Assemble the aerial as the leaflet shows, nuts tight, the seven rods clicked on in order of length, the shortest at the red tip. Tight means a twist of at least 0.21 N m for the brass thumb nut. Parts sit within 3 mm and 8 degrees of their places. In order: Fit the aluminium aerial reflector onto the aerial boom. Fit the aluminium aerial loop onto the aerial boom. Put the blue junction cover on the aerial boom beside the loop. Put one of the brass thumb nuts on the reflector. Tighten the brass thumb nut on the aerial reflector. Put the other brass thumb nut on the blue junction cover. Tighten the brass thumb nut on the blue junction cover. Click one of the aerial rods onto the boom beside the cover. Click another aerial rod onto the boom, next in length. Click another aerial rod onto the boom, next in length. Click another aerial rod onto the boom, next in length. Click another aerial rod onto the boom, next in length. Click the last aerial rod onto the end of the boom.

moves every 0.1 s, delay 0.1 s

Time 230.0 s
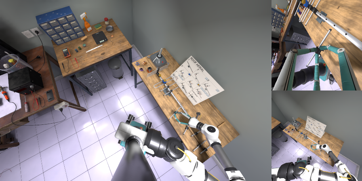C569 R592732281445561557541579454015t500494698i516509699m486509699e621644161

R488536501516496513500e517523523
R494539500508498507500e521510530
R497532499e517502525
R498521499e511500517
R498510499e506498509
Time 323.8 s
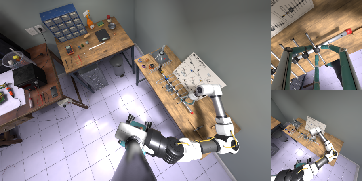C569 R619732312497600502449500414036t500476699i521512699m479512699e639673225

R518491458
R524499443
R527502433499500500500
R529503429499500499500
R529503429
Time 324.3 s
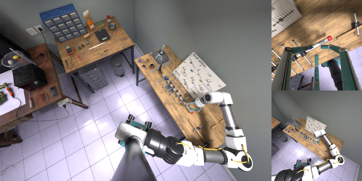C569 R627728293497600501448500414036t500476699i521512699m479512699e640661204

R529503430
R529503430
R529502429e467445449
R529503429499500499500
R529503429
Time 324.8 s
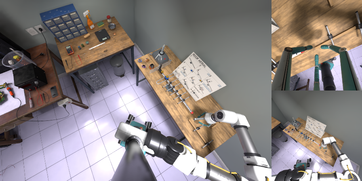C569 R641730262498600501449500414036t500476699i521512699m479512699e629634176

R529504429
R530503429
R529503431500500499500
R527503434e475492476
R522507445e483500482
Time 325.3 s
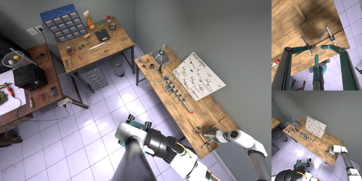C569 R654733231499600500449500414036t500476699i521512699m479512699e614620161

R516513460e492506489
R509516477
R503515490
R500510497
R499505500
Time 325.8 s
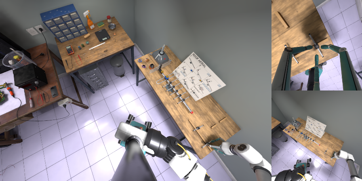C569 R661738215499600500449500414036t500476699i521512699m479512699e609620156

hold
R499500501
hold
hold
hold
R498511501
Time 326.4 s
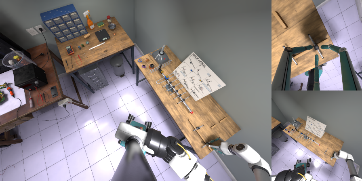C569 R662740214500600500449500414036t500476699i521512699m479512699e610621157

R498523501
R498525501500501500500
R499517500
R499508500
hold
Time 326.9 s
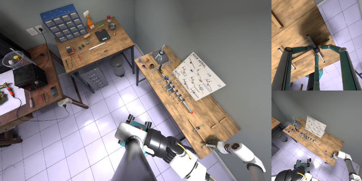C569 R661748215499600500448500415036t500476699i521512699m479512699e613623159

R499501500
hold
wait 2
Rt500502500i497499500m502499500
Rt500504500i496498500m504498500
Ri496498500
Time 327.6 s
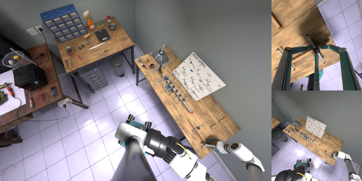C569 R661749215500600500448500415033t500477699i520511699m480511699e613624159

Rt500504500i496498500m504498500
Rt500504500i496498500m504498500
Rt500504500i496498500
Rt500499500i496498500m499500500
Ri496497500
